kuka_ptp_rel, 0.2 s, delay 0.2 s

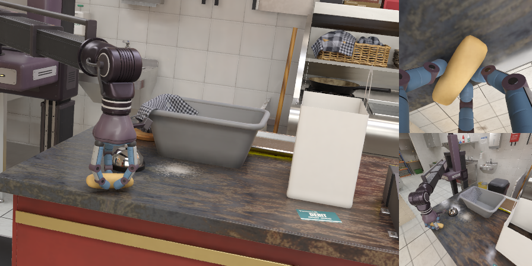R joints -51 249 237 0 -90 19, 637 716 944, 0 0 -100, 85 53 0, 25, tips 0 -33 146, 11 8 146, -11 8 145. Torso joints 710. Camera 1630 1087 1335, -95 -19 -25, -22 97 11

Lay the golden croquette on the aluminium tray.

GRIP(9.6)
SET_index({index_x 0.7, index_y -1.0, index_z -0.3})
SET_torso({t1 20.2})
